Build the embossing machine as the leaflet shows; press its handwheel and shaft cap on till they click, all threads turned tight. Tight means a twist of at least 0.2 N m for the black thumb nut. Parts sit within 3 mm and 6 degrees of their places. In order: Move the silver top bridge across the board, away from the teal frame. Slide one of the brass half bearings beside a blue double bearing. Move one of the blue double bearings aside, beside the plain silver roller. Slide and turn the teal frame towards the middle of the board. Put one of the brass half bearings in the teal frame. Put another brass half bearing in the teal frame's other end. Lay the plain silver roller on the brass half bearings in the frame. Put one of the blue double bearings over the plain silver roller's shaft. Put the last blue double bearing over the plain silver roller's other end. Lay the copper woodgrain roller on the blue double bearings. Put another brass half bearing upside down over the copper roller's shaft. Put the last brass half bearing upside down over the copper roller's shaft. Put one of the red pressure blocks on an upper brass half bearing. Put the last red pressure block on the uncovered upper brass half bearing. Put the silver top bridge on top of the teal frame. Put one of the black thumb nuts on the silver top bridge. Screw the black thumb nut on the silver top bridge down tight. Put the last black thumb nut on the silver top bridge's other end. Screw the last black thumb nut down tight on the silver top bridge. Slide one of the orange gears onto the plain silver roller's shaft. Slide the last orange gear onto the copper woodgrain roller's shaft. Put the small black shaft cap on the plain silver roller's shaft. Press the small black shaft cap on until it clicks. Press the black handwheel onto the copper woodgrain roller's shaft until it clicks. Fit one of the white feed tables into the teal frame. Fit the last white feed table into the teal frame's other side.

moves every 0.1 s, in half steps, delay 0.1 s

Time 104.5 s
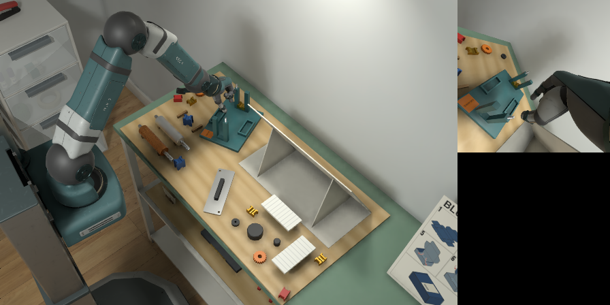C552 R495823551524597492543496590019t515523625i515570626m506544574e440699491

R500500392495506493500
R507502393495508495500
R511504395495512495500
R517508396493512495500
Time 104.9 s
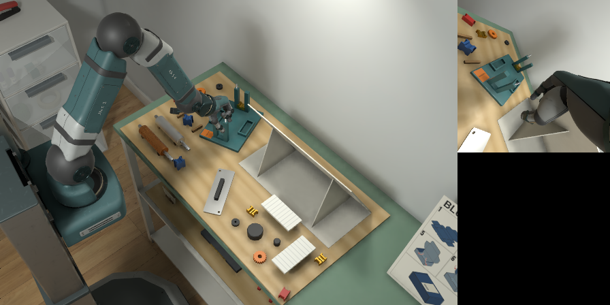C552 R494823529529595488547497588019t515523625i515570626m506544574e440693482

R522522399493512495500
R527534408495514495500
R531550416495514495500
R536560421495514495500
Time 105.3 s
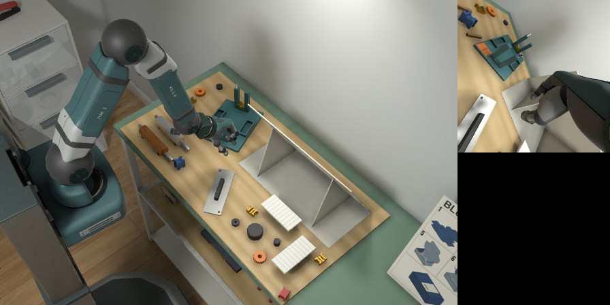C552 R498827508531593482555498584019t515523625i515570626m506544574e445694476

R536568423495514495500
R538570425495514497500
R537568429495514497500
R533562432495512497500
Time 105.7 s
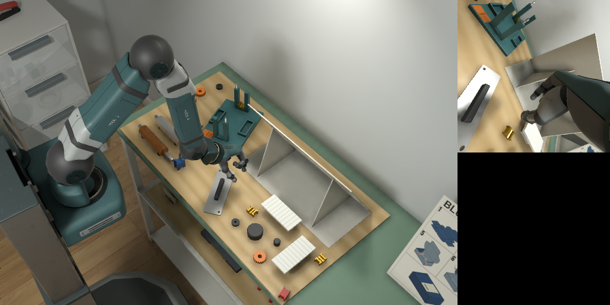C552 R505841492531592476563499578019t515523625i515570626m506544574e459704474

R527554441495510497500
R523542454495508497500
R512524474498504498500
R504508489
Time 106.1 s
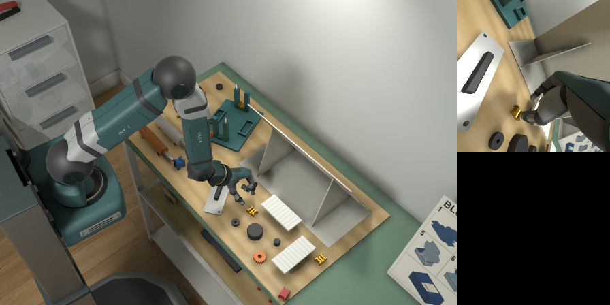C552 R511852480531590471569500573019t515523625i515570626m506544574e469715470

hold
hold
hold
R504514497
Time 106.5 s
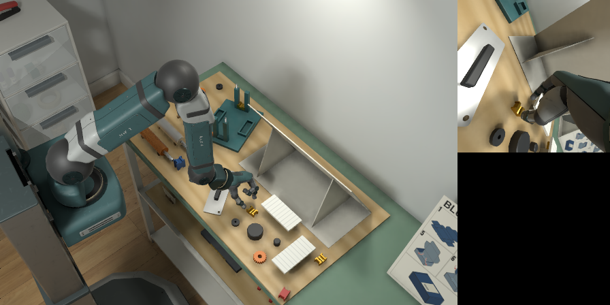C552 R511853479531590470569500572019t515523625i515570626m506544574e470716469

R505528495500502500500
R507536493
R507538491500502500500
R505532493500502500500
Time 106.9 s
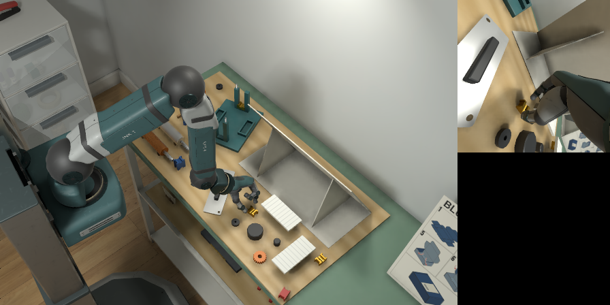C552 R512859478531590470570500571019t515523625i515570626m506544574e473721469

R503524495
R502514498
hold
Rt500507500i500494500
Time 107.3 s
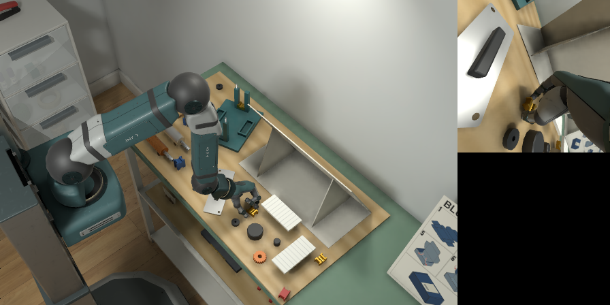C552 R513863477531590469571500571019t515523625i515570626m506544574e476726469

hold
Rt500507499i500493499
Rt500507499i500492499
Ri501493500
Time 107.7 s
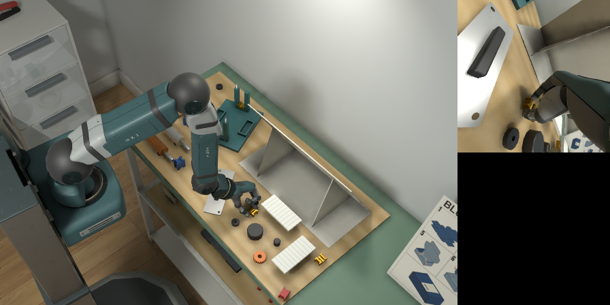C552 R513863477531590469571500571011t515529625i515565626m506544574e476726469

Rt501502500i501494500
R498502500t501504499i501494498
Rt501511497i502488496m500500497
Rt501516495i503484494
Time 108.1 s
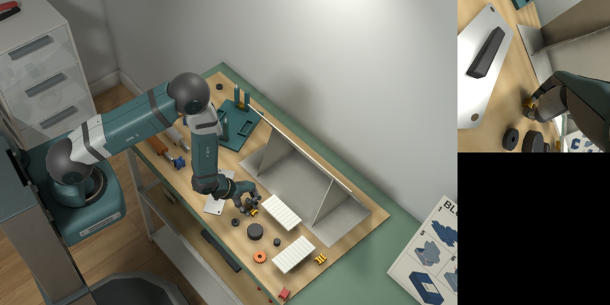C552 R513863477531590469571500571008t515530625i515562626m506544574e476726469

Rm500500497
Rt502517495i503483494m500500497
Rm500500497
Rm500500497
R498500500
R496492503m500500497
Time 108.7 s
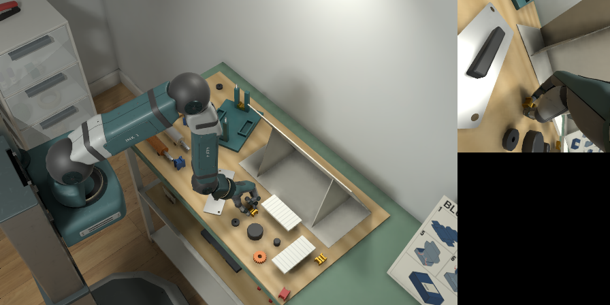C552 R513863477531590469571500571006t515531624i516562626m506544568e476726469

R495482507500498500500
R491474522500494500500t501511497i502488497m500500497
R486476537500490500500t501507498i501492498m500500497
R477484559500484500500t501508498m500501498
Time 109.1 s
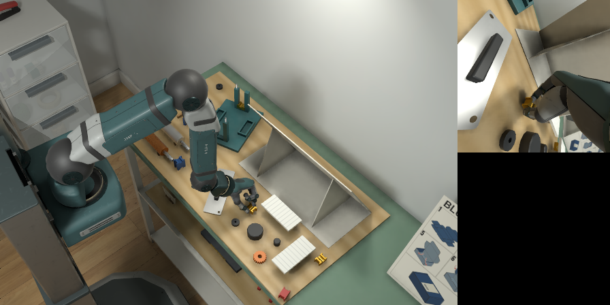C552 R512860479531590470569500572007t515531624i516562626m506544565e474723470

R472490576500480500500t501510497i501489496
R467496584500478500500t501512497i502488496
R464498589500476500500t501514496i502486495m500500499
R463500593500476500500t501515495i502485495
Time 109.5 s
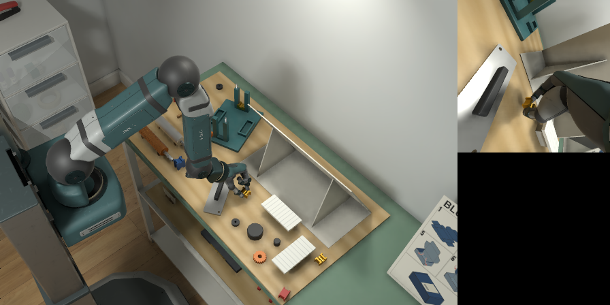C552 R507858493535590474559500581007t515531624i516562626m506545563e470721479

R463500595500476500500t501517495i502484495
R463500593500476500500t502517495
R464500591500478500500i503484494
R467504583502480500500i503483494
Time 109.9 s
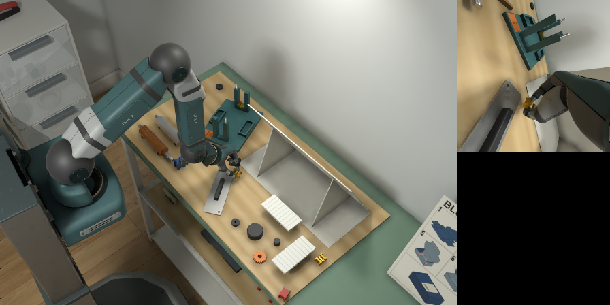C552 R500858512539590481544500590007t515532624i515562626m507545562e463721491

R471508570502484500500
R478514550500488502500t501514496i502486495
R487518531t501509497i501491497
R492520515t501508498i501492498
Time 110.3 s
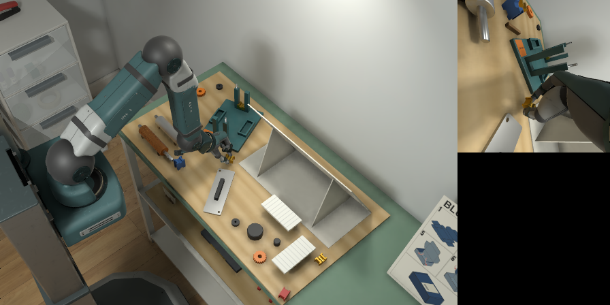C552 R495859527541590485533500594007t515531624i516561626m507545562e459723499

R497518507502498500500m500500501
R498510502t501508498
hold
R500500500500500500500
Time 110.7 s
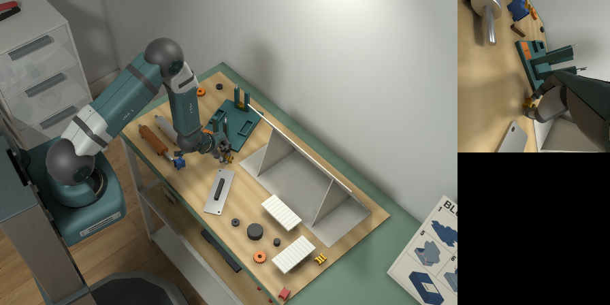C552 R494863529541590486531500595008t515531624i516562626m507545563e459726501

hold
R500500500500502502500t501507499i501492498
R502500500503508508500t500505499i500494498m500499502
R504502499505516515500t500505499i500495499m500499503
R504500499507520517500
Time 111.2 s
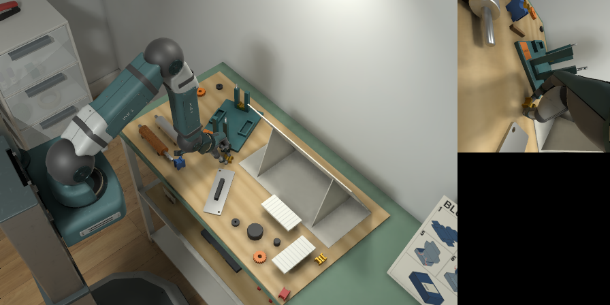C552 R494863529539591486534500594008t515530625i516562626m507545564e459726501

R504500499507522517500t501505499m500500502
R504500499509522517500m500500502
R506502499509522517500
R506502497509522515500
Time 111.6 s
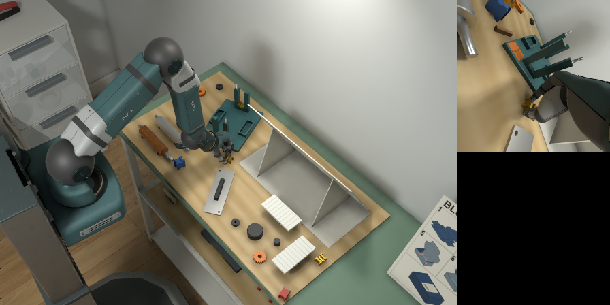C552 R494863529525596487548500588008t515530625i515562626m507544567e459725499

R506502497509522515500t501505499i501496499m500500501
R504502497506514509500
Rm500500501
Rt501504499m500500501
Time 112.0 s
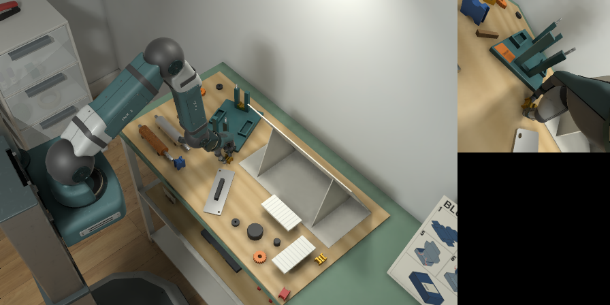C552 R494863529514598489560500580008t515530625i516562626m507544568e460724498

hold
Rt501507498i500495498m500500501
Rt501512497i501490497
Rt501517495i502485495m500500498
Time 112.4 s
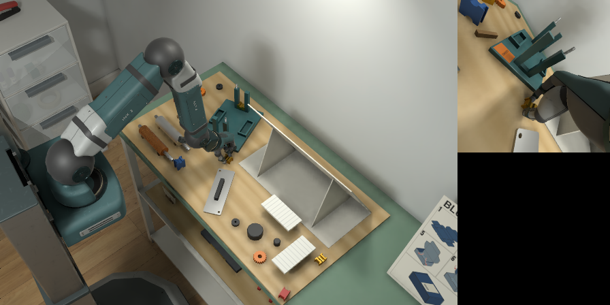C552 R494863529514598490560500580008t515530625i516562626m507544569e460724498

Rt502518494i503484494m500500497
Ri503483494
Rm500500497
Rt501516495m500500497
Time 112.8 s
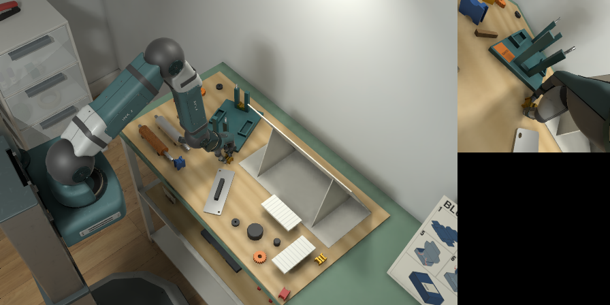C552 R494863529514598489560500580006t516532624i516562626m507544567e460724498

R500498500
R500486500m500501498
R500470502t501514496i502486495
R499448504t501509498i501490498
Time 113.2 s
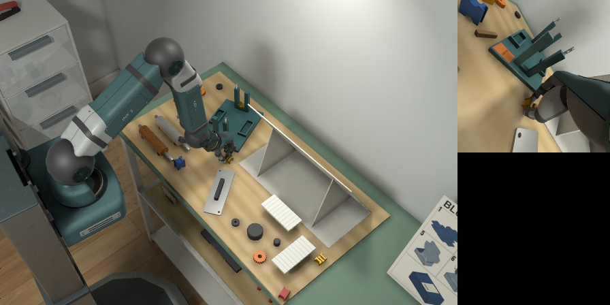C552 R494862529514598489560500580006t516531624i516561626m507544563e459723498

R497430509500498500500t501508498i501492498
R496414513
R494404515500496500500i501491497
R495398519500496500500t500511497i501489496
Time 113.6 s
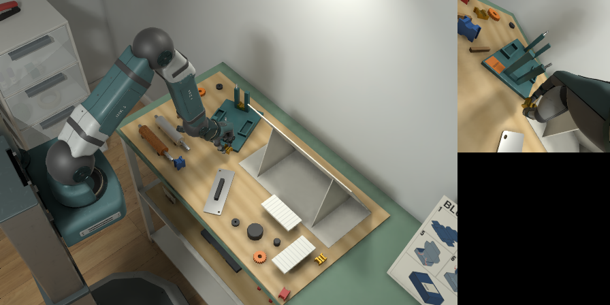C552 R494848531514598490559500581008t516531625i516562626m507545563e453712494

R493398521500496500500t501512496i502487496
R491414532500494500500t501514496i502486496
R487434545500490500500t501515495i503485495
R485468557498488500500t501517495i503483494
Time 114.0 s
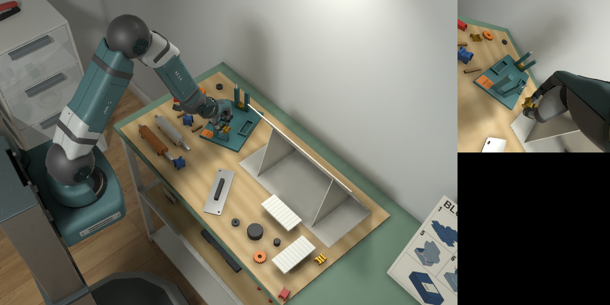C552 R492828535515598491556499583007t516531624i515562626m507545563e442697487

R482496564500488502500
R485518555500490502500
R487528543500492500500
R492524526t501514496i502486495
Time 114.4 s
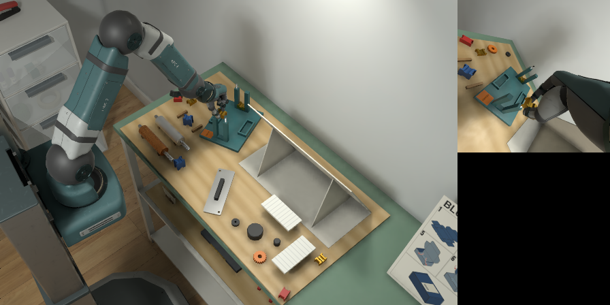C552 R490825547515598491549500587007t515531624i516561626m507545563e439698491

R496516511t501509498i501490497
R498508502t501508498i501492498
hold
Rm500500501
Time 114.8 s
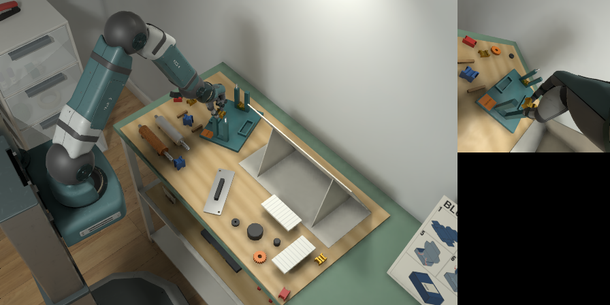C552 R489829551515598492547500588008t515530625i515562626m507545563e441701494

R498500500
hold
hold
R500500500500500500500
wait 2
R500504500500498498500
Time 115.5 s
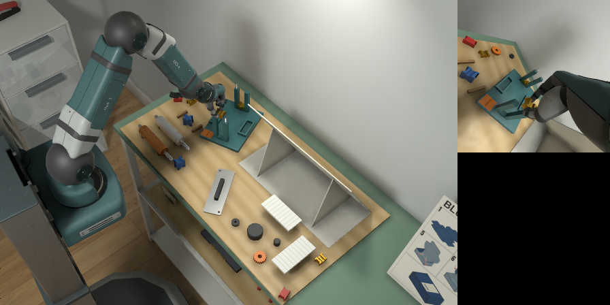C552 R488830551515598492547500588008t515531625i515562626m507545563e441701494

R502510500501498496500
R502514498501498496500
R500518498501498496500
R500518498
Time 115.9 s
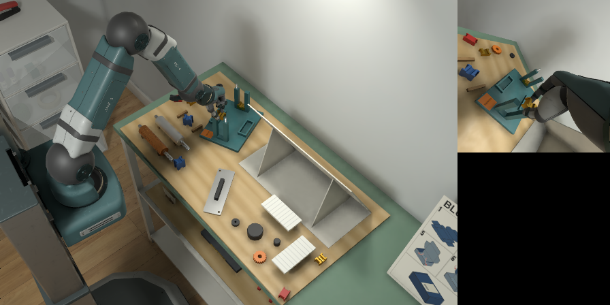C552 R489832551518598493546498589008t515531625i515562626m507545563e441702495

R500516500
R500510500
R500506500
hold
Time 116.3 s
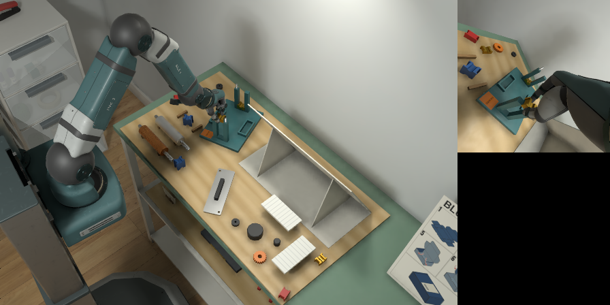C552 R489835551519598493545498589008t515531625i515562626m507545563e443705497

R502502502
R500502500
R497502496
hold
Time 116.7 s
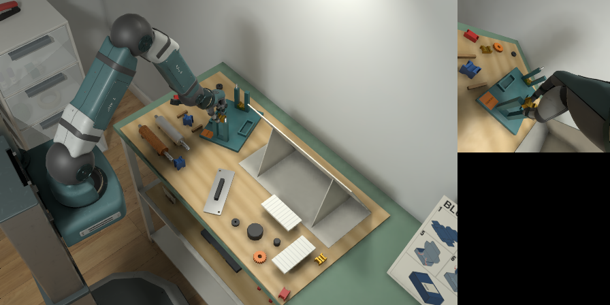C552 R489835551519598493545498589007t515531624i515562626m507545563e443705497

hold
R502500502
R503502504
R502504502
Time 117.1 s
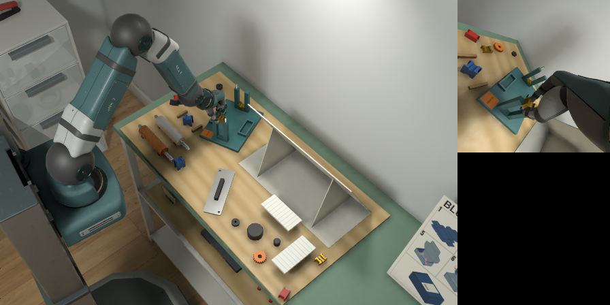C552 R489835550519598493545498589008t516531625i515562626m507545563e443705497

R500504500t499509498i501491497
R500504500t500511497i502489497
Rt500513496i502488496m500500499
Rt500514496i502486496
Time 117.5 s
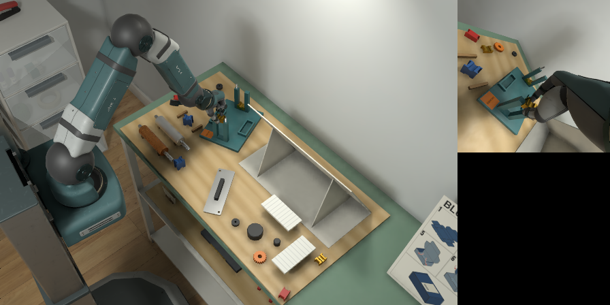C552 R489836551519598493545498589007t516531625i516561626m507545563e443705497

Rt500516496i502485495
Rt500517495i503483494
hold
hold
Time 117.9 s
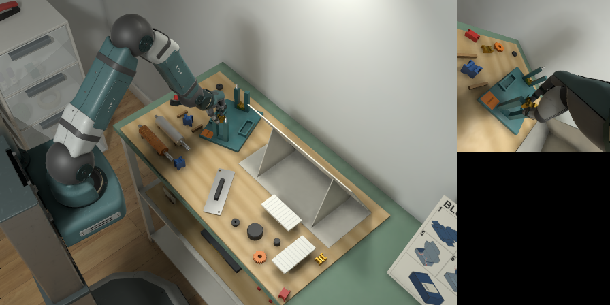C552 R489836551519598493545498589007t516531625i516561626m507545563e443705497

R502496500498500500500
R502492502
R503490504498500502500
R503490504498500502500t500512496i501488496
